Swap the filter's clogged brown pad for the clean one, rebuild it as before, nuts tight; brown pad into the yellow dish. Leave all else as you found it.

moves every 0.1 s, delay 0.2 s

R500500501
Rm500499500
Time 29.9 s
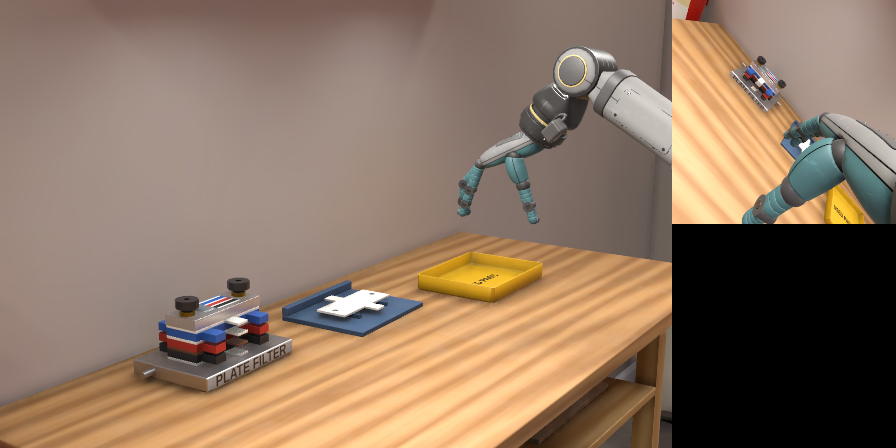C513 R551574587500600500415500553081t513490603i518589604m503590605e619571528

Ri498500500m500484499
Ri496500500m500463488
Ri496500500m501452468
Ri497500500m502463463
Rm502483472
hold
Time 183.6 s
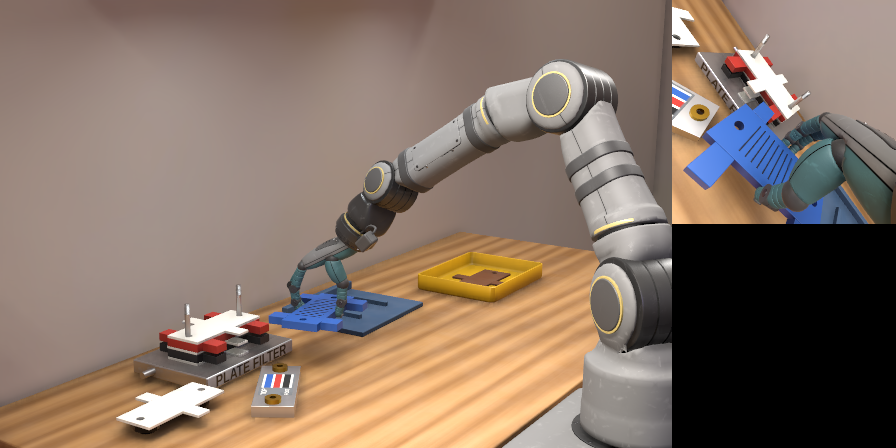C513 R486614617500600500408500539050t513510604i517572605m503572605e566535563

R435470490501511500500
R436475490501510501500
R444485490501509501500
R455495492500507501500
R470505495500505501500
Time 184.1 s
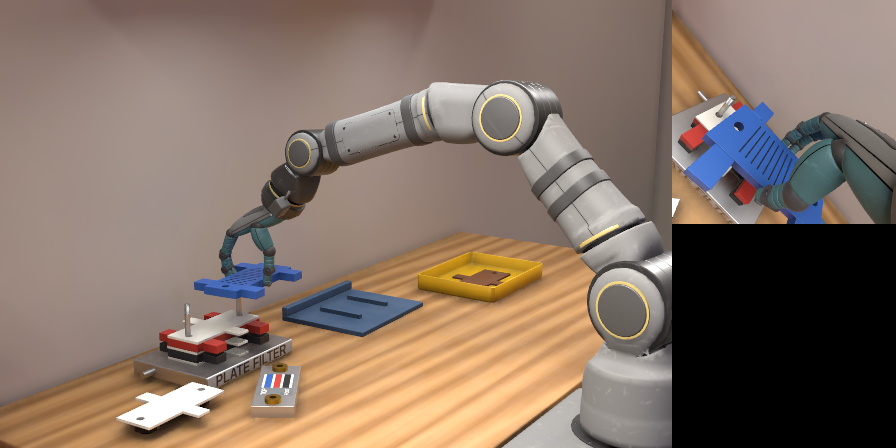C513 R460603613500600500414500551050t512510604i517572605m503572605e548542559

R483510498
R493510499
hold
hold
hold
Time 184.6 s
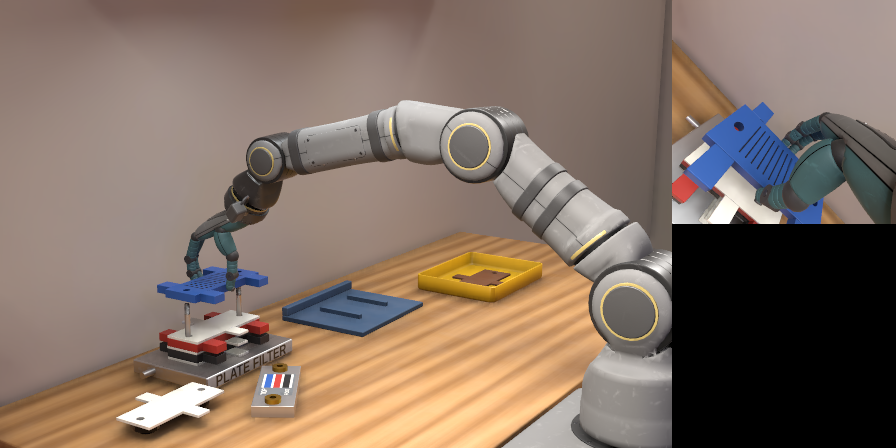C513 R452605612500600500417500555050t512510604i517572605m503572605e542548559

R501499501
hold
R501500501
R501502500
R501505500499500500500
R501506500
R500507500
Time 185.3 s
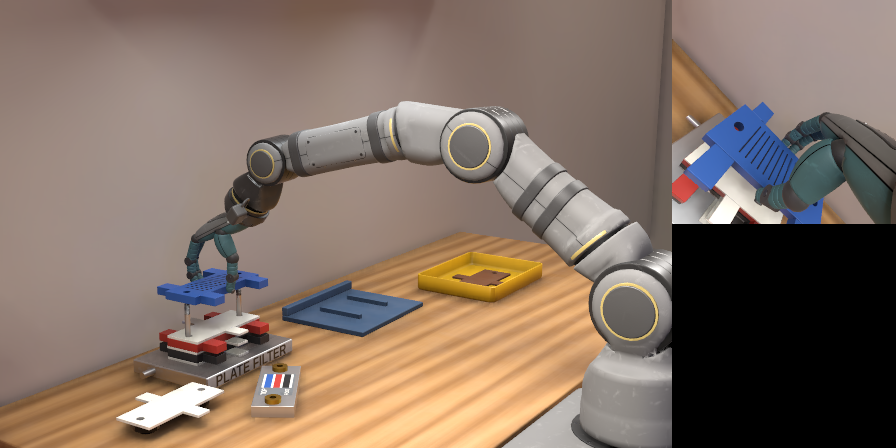C513 R452606612500600500417500555050t512510604i517572605m503572605e542547559

R500507500
R500507500
R501507501
R501507501
R501507501
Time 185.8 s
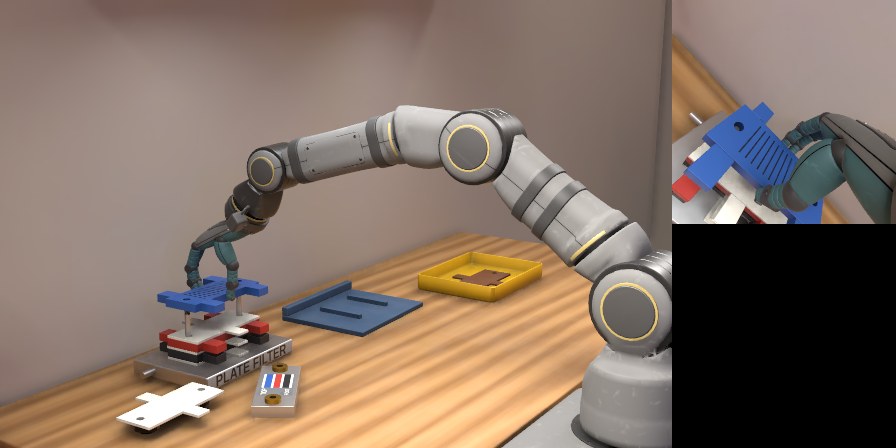C513 R452609612500600499417500555050t512510604i517572605m503572605e542548559

R500507500
R500505500
R500503500
hold
hold
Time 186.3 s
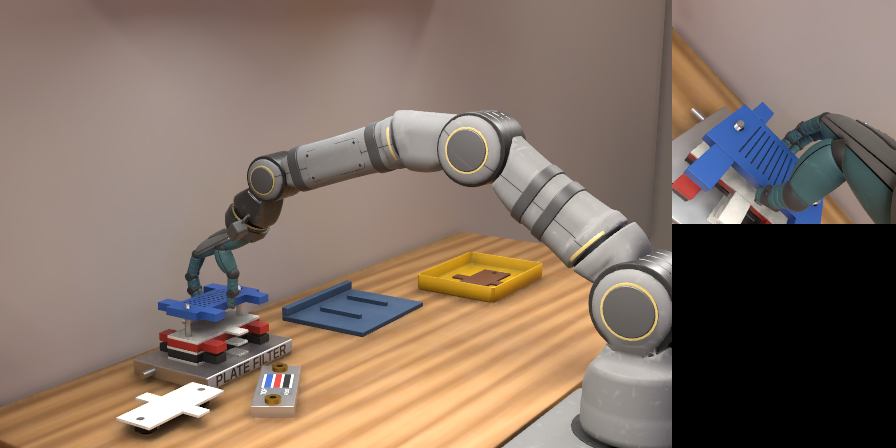C513 R452612612500600499417500555050t512510604i517572605m503572605e541549560

hold
R501503500
R501507500
R501513500
R500517501
R500516500
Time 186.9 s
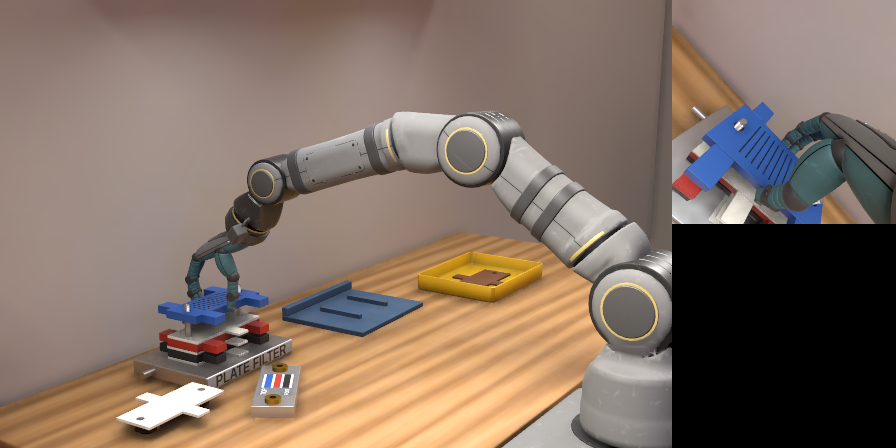C513 R452614612500600499417500555050t512510604i517572605m503572605e541549560

R500512500
R501507500
hold
hold
hold
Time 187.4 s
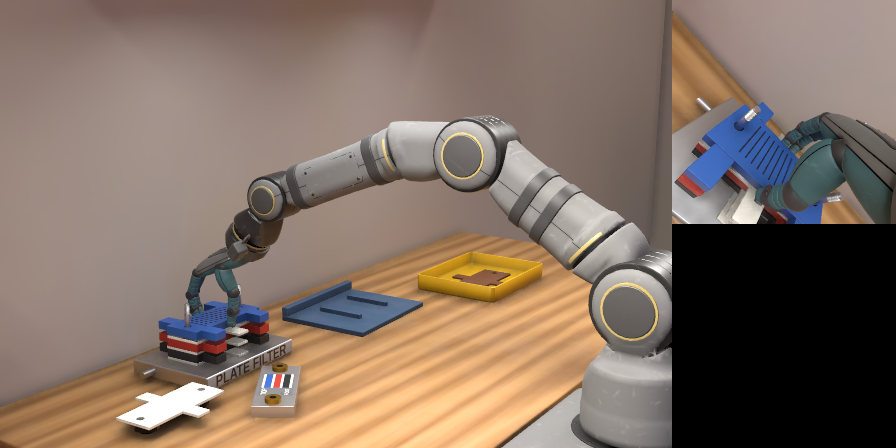C513 R452619612500600499417500555050t512510604i517572605m503572605e540551560

Rt500518497i501488499m501493499
Rt501500500i500499500m500499500
Rt500499500i500501500m500501500
Rt500499500i499502500m500502500
Rt500499500i500502500m500503500
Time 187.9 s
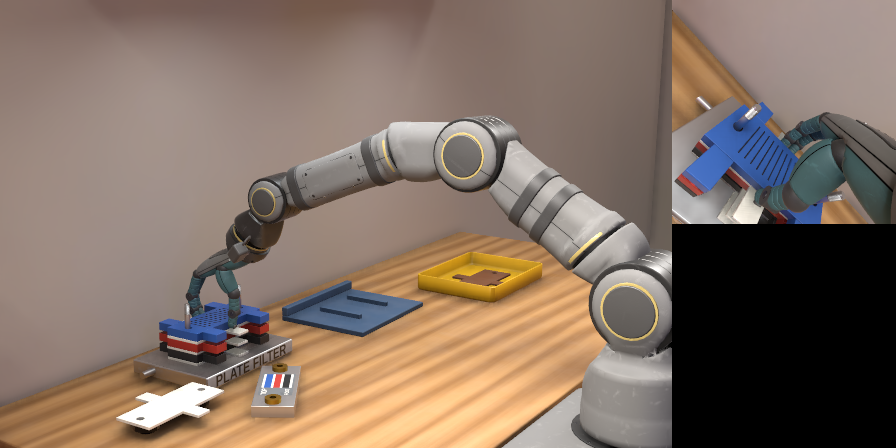C513 R452619612500600499417500555053t513507604i517573605m503573605e540550560

Rt500499500i500503500m500503500
Rt500492499i500506500m500508500
Rt500495500i500505500m500508500
Rt500497500i501502500m500507500
Ri501498500
R500497500t500494500i501505500m500507500
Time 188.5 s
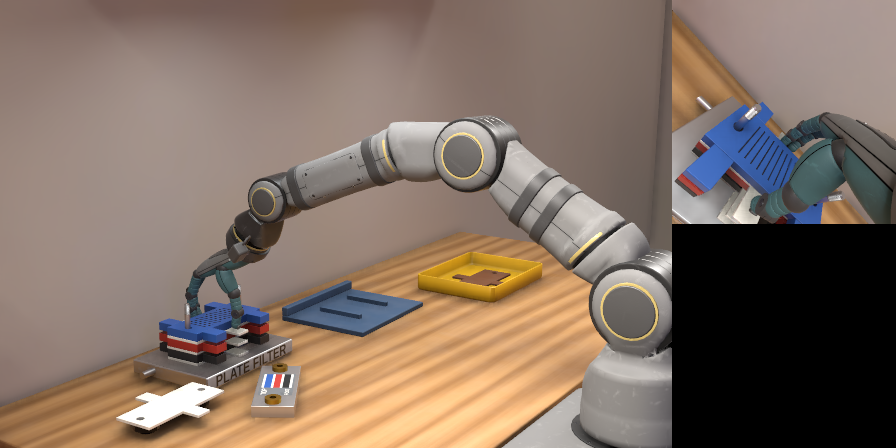C513 R452619612500600499417500555067t512501604i517579605m503582605e540550560

R500491500t500489499i500511499m500511498
R499484496t500484497i500516496m500515495
R499478490t500483493i500516492m500516491
R497478477501500500500t500483491i500516489m500517488
R494481463t499487492i500512491m500511492
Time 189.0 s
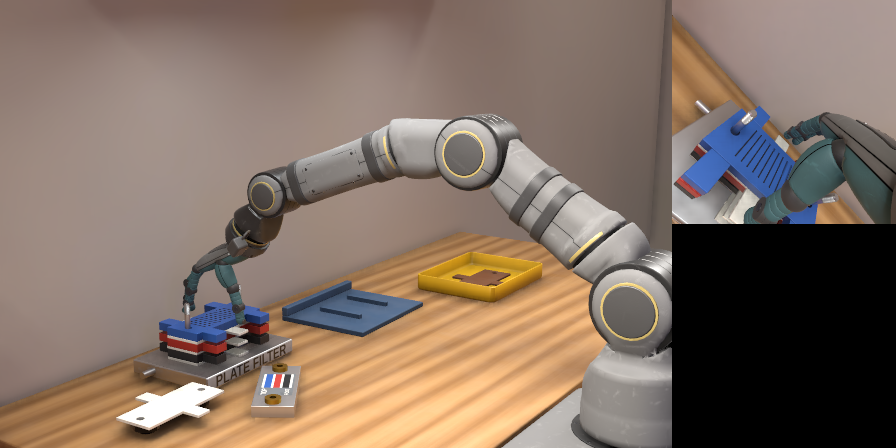C513 R452615611500600499417500555081t512486602i518593603m503598601e541549559

R492489449502500499500t500492495m501505497
R491497439502500499500t501497497m501499501
R490505434502500499500
R490510432502500499500
R490514434502500499500m500499501
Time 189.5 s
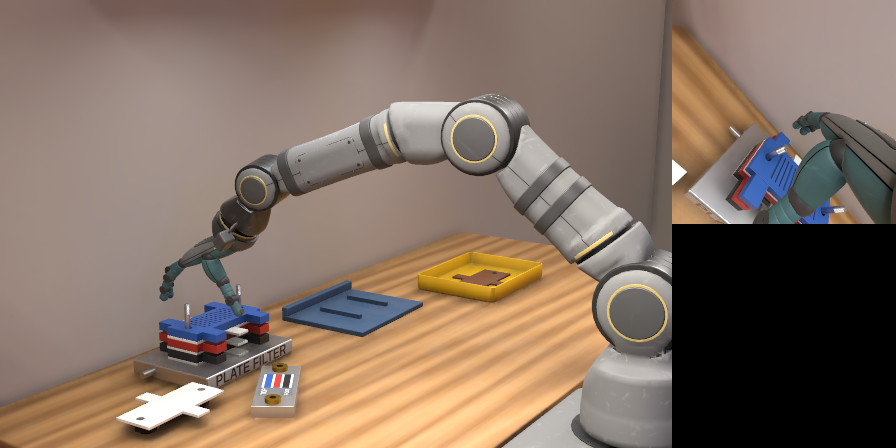C513 R449611591500600501417499555081t513473593i518605594m504607594e541542547

R490518436503500499500
R491523442
R492529451
R495529465501500500500
R497527480
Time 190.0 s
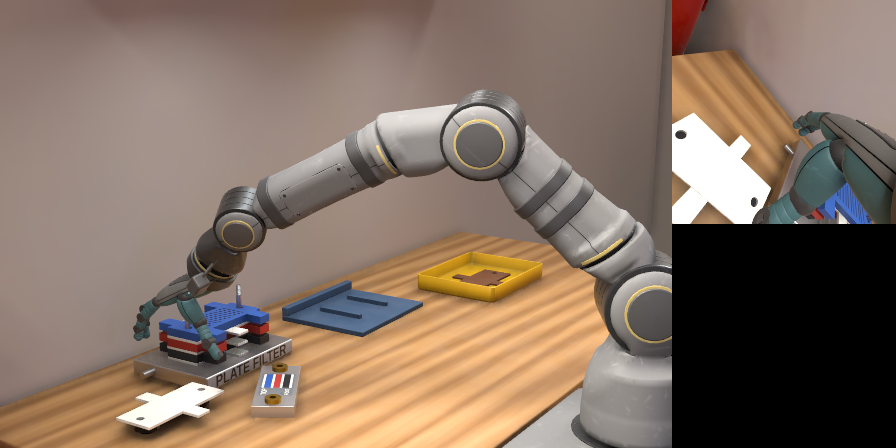C513 R444619566501600505417498555081t513474593i518605594m504606595e537542533

R499518491
R500510498
hold
hold
hold
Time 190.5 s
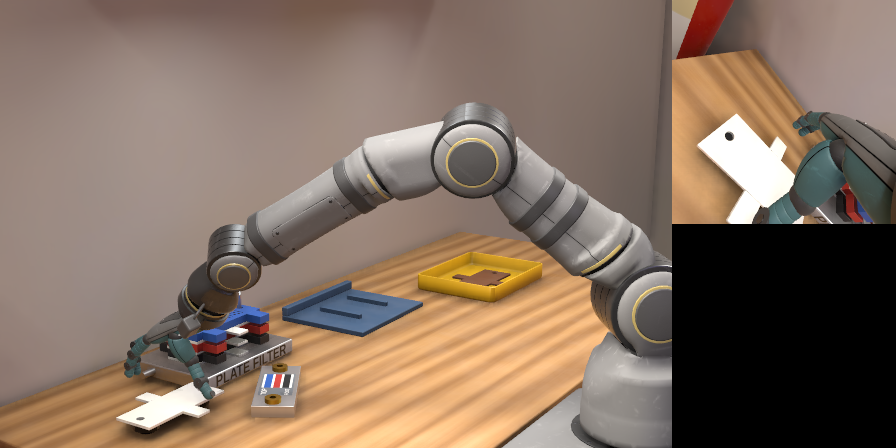C513 R444626561501600505417498555081t513474593i518605594m504606595e535545529

R501503501
R501507501
R501513501
R500516500
R500515501
R500512501
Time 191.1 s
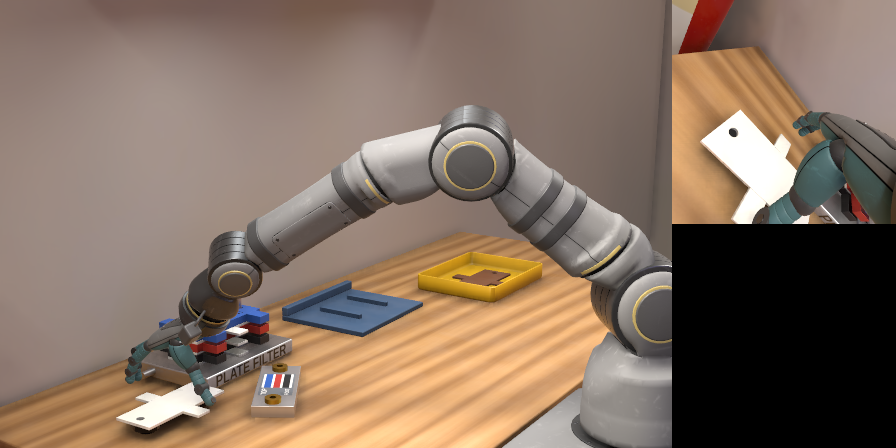C513 R444630561501600505417498555081t513474593i518605594m504606595e534546529

R501507501
hold
hold
Rt499501501i500498502m500497502
R500500501t499506505i500495504m500495504
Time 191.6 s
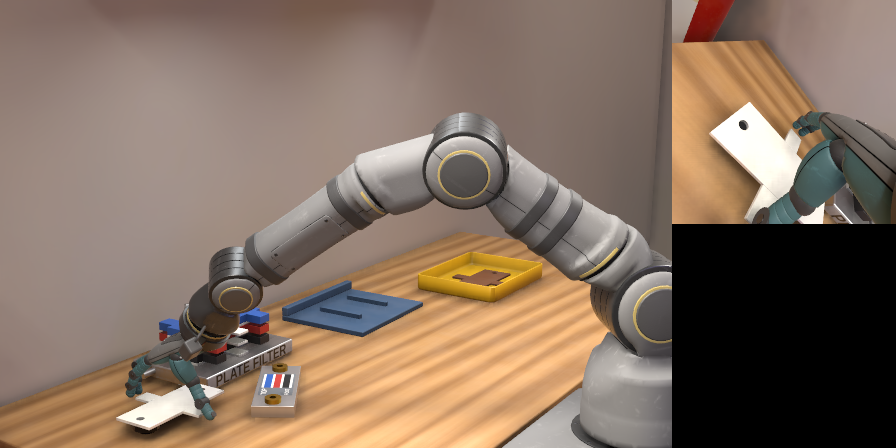C513 R444633561501600505417498555081t513474593i518605594m504606595e532547528

Rt500509506m500495504
Rt500504503i500494504m500495503
Rt501500500i500494504m500495503
Rt500498498i500497501m500499500
Rt500503501i500497501m500499500
Rt500506502m500499499
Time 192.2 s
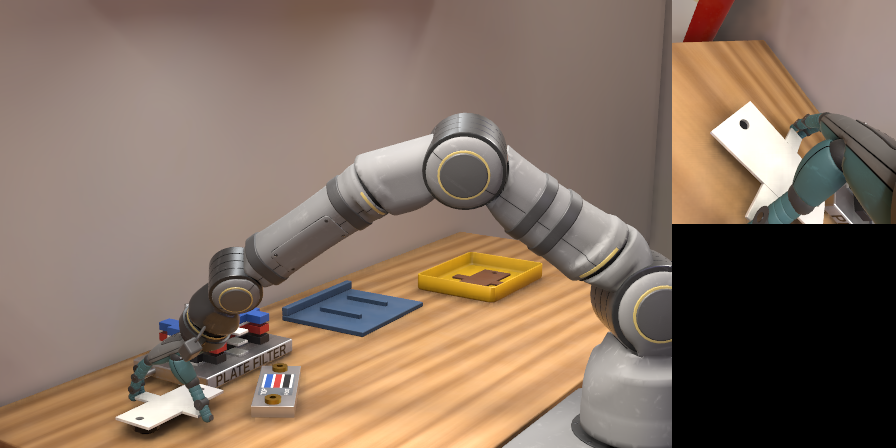C513 R444633561501600505417498555081t513478597i518599599m504599600e532548529

Rt500510505i500495503m500496502
Ri500494503m500495502
Ri500493503
Rt500508503m500495502
hold
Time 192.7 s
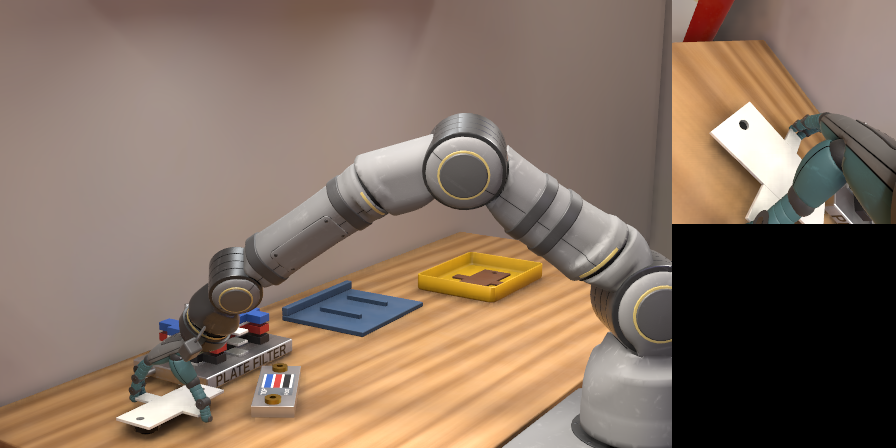C513 R444633561501600505417498555081t513480598i518599599m504598600e532548529

Rt500509503
hold
hold
R500493501t500506503
R500485501
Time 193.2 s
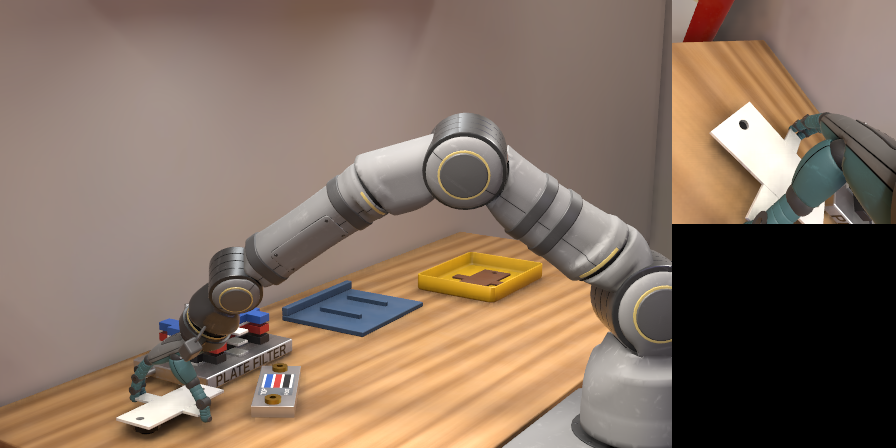C513 R444633561501600505417498555081t513481598i518599599m504598601e532548528

R501473504t499506502
R502464510t499506502i500495502
R504458522m500496501
R505457534
R507458549499500500500
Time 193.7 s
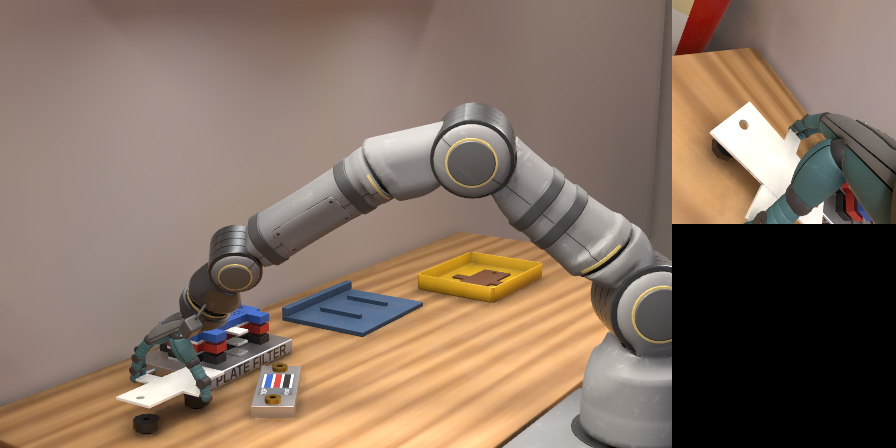C513 R444623563501600505417498555081t513481598i518598599m504598601e536543531

R509462559
R510466566498500501500
R511470570
R512475572
R512480571499500501500
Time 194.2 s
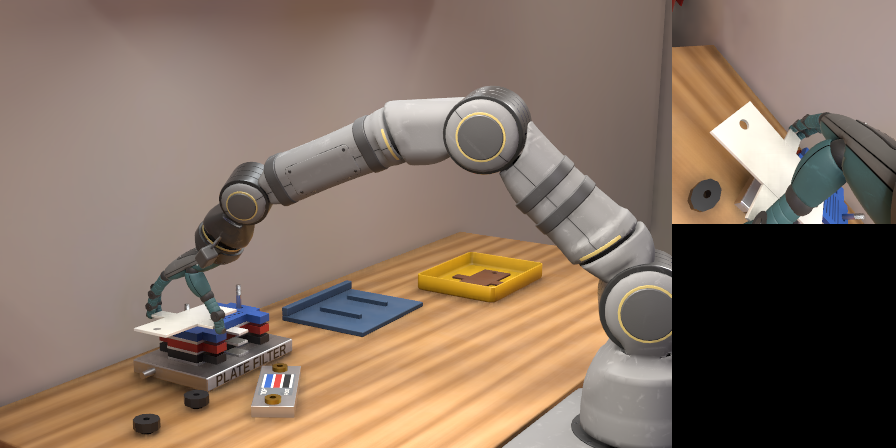C513 R447608586501600504417498555081t513481598i518599598m504598601e541541543

R510489563
R508498552499501502500
R506508535
R503512520
R502511509
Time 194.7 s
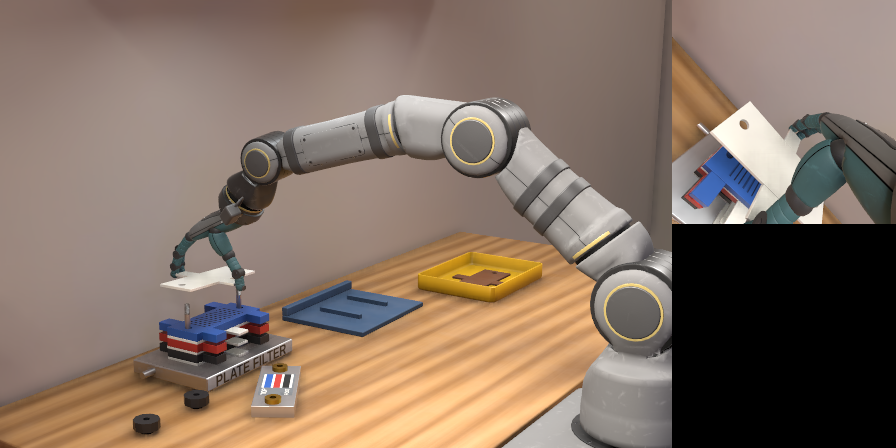C513 R451604609499600502417498556081t513481598i518599598m504598601e542546556

hold
hold
hold
R500500500i499496502
hold
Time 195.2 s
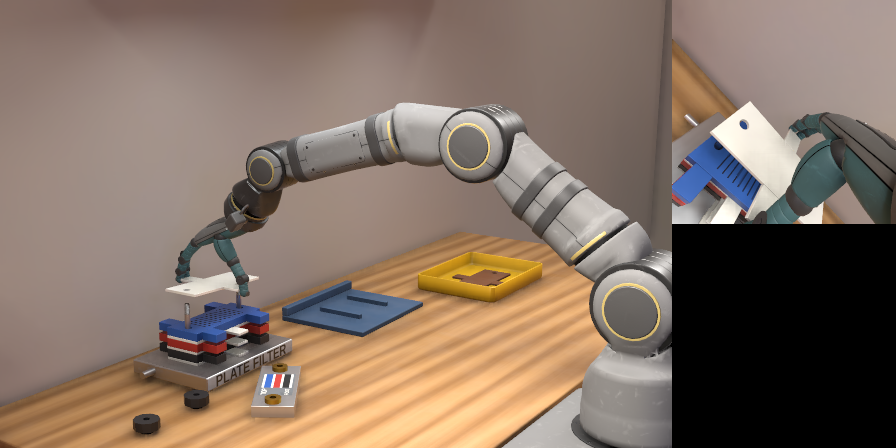C513 R452607612499600502417498556081t513481598i518599598m504598601e541547557

hold
R500501500501500499500
R500503500502500499500
R500506499503500498500
R501508500504500498500
R501509500
R500510500
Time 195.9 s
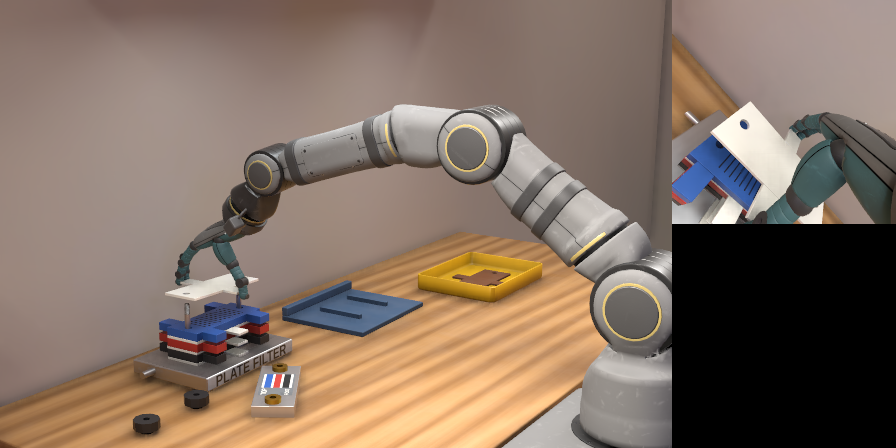C513 R452609611501600505417498556081t513481598i517599598m504598601e541547556

R501510500
R500509500
hold
R500503500
hold
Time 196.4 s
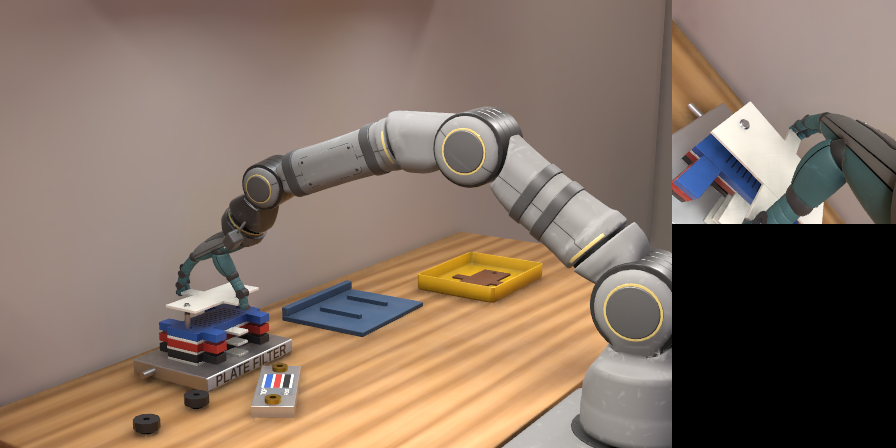C513 R452613611501600507417497556081t513481598i517599598m504598601e540548556

hold
hold
R501502500
R501504500t498506502i501495502
R501506500
R501507501
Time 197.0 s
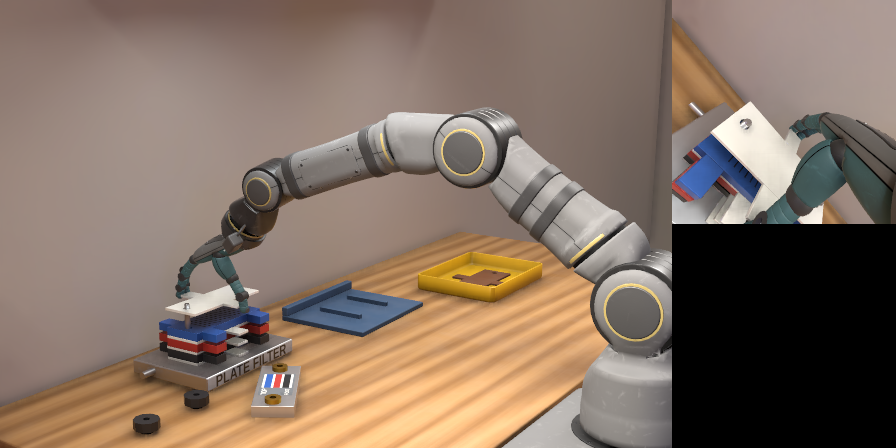C513 R452613611501600507417497556081t512481598i518599598m504598601e540548556

hold
hold
R500501500t501505502
R500500500
hold
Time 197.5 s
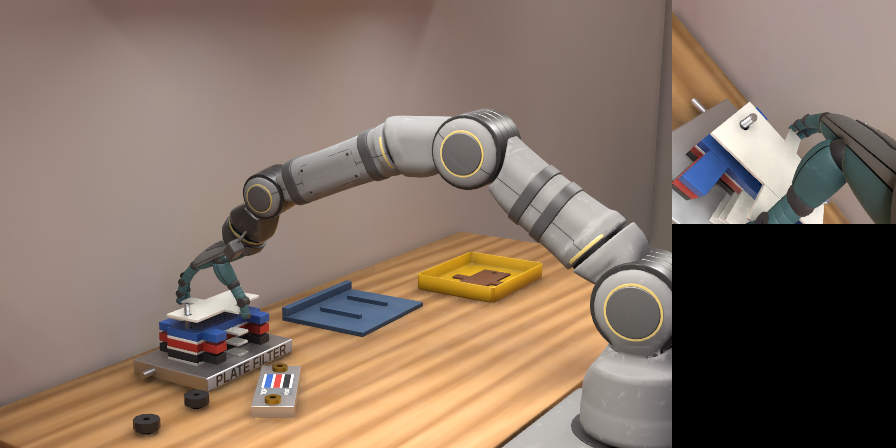C513 R452615611501600507417497556081t512481598i518599598m504599601e539548556

hold
R501500500
R501501500500501501500
R500505500
R500509500
R500510500
R501509500
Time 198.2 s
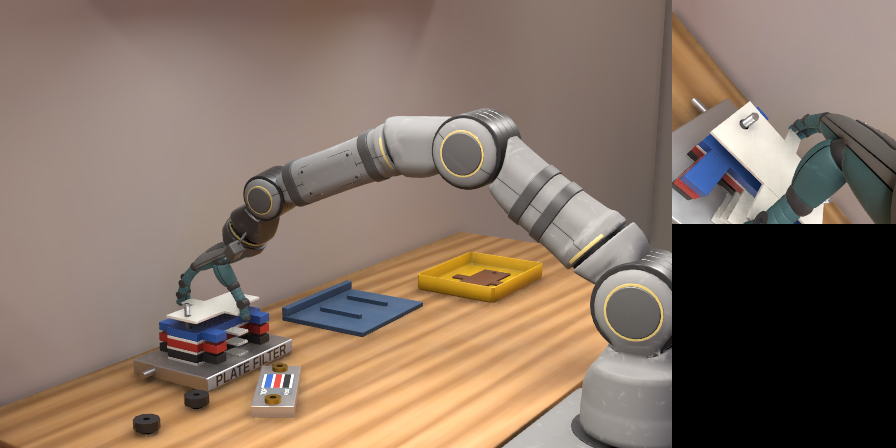C513 R452616611501600507418497556081t513481598i518599598m504599601e539549556

hold
hold
R500500501
hold
hold
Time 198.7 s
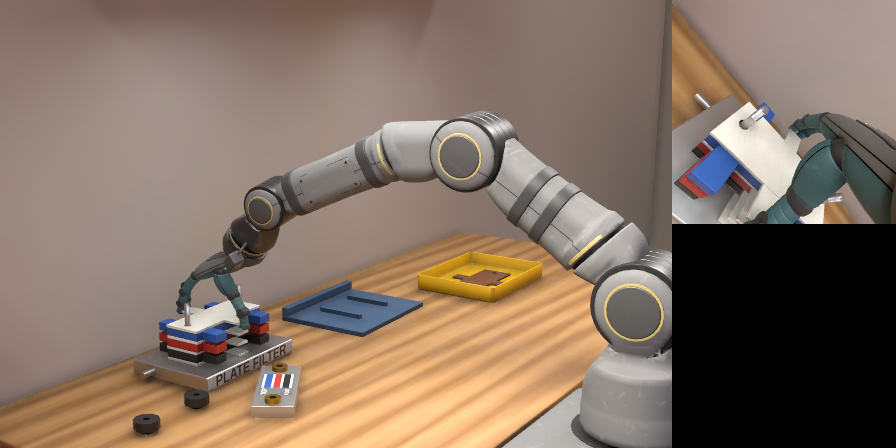C513 R452619611501600507418497556081t513481598i518599598m504599601e539549556

hold
Rt500503501i499498501m500497501
Rt499500500i500500501m500500501
Rt500499499i500501499m500501499
Rt498498499i500501499m500501499
Rt499497498i500502498m500502498
hold
Rt501498499
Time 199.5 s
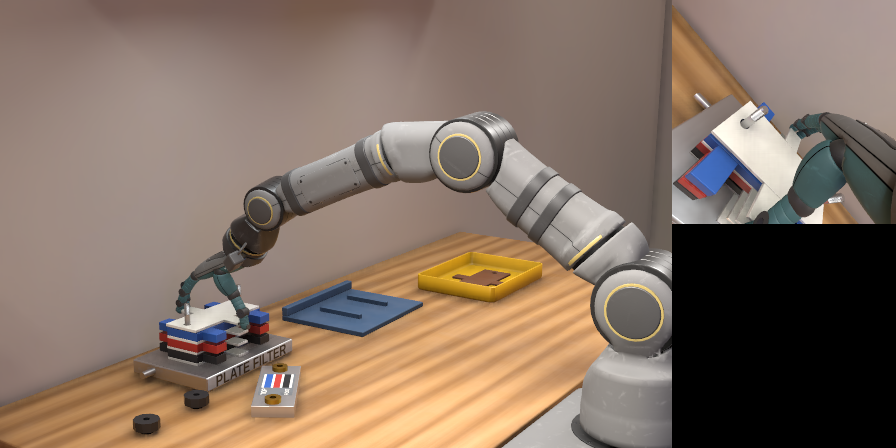C513 R452619611501600507418497556081t512480597i518601597m504601600e539549556

Ri500499500m500501498
R500496500t501495497i500503498m500504496
R500490500
R501480500
R502469499
